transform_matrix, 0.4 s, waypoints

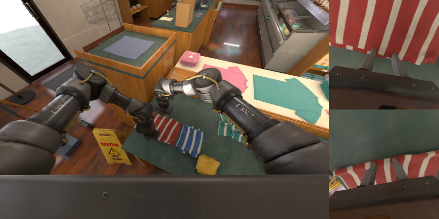R 552 5 822, 0 0 -100, -42 -91 0, 41. L 398 78 819, 16 -7 -98, -42 -91 0, 41. Base. Head 0 54. Camera 123 0 1502, 58 0 -81, 0 -100 0
right matrix: 0.908 -0.418 0.001 0.552 -0.418 -0.908 0.003 0.005 0.000 -0.003 -1.000 0.822; gripper: 0.041
left matrix: 0.895 -0.416 0.159 0.398 -0.410 -0.909 -0.071 0.078 0.174 -0.002 -0.985 0.819; gripper: 0.041
base: 0.000 0.000 0.000
head: -0.001 0.950

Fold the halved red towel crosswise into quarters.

right matrix: 0.908 -0.419 0.009 0.553 -0.419 -0.908 -0.004 0.005 0.010 0.000 -1.000 0.813; gripper: 0.040
left matrix: 0.892 -0.419 0.168 0.398 -0.412 -0.908 -0.075 0.078 0.184 -0.002 -0.983 0.813
head: -0.002 0.949
